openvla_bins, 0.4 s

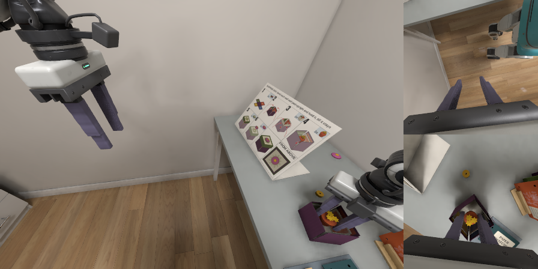R 390 260 415, -1 76 65, 62 51 -59, 38. L -220 0 325, 0 76 66, 5 65 -75, 54. Base. Camera 1314, 0 -76 -65

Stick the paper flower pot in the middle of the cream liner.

128 149 145 128 128 128 71 128 128 128 128 128 128 108 128 128 128
